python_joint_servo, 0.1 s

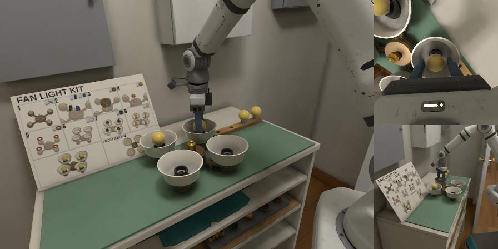R joints 24 30 102 0 47 132, 549 -214 102, 1 0 -100, 41 -91 0, 58. Torso joints 491. Base. Camera 216 378 429, 49 -76 -43, -85 -52 -7
arm.servo_j([0.414, 0.529, 1.787, 0.006, 0.817, 2.304])
arm.gripper.move(0.058)
torso.move(0.491)
base.move(0.000, 0.000, 0.000)

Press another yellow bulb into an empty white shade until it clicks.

arm.servo_j([0.413, 0.529, 1.788, 0.005, 0.815, 2.306])
